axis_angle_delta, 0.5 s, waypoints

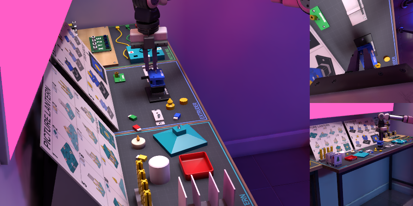R 745 25 88, 0 0 -100, -100 -8 0, 13. Camera 614 1486 763, 8 -87 -48, -100 -5 -7

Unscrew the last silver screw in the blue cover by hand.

position: 0.0 0.0 0.0; rotation: -0.04 0.01 -1.00 0.2; gripper: 0.0
